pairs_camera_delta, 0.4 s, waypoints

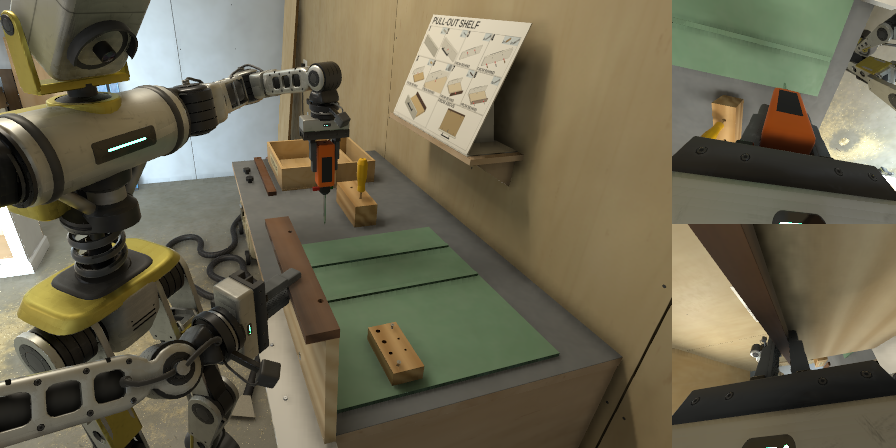R -66 88 623, 60 -37 71, -2 88 48, 14. L -29 -144 1030, -2 88 48, -96 13 -26, 42. Base. Camera 1431, 2 -88 -48

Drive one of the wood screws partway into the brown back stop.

R: position x=+0 y=+1 z=+0 rotation rx=-0.2 ry=-0.1 rz=+0.1 grip=-14 | L: position x=+5 y=+69 z=-126 rotation rx=-0.4 ry=-0.1 rz=+0.3 grip=-10 | base forward=+0 left=+0 turn_left=+0.0
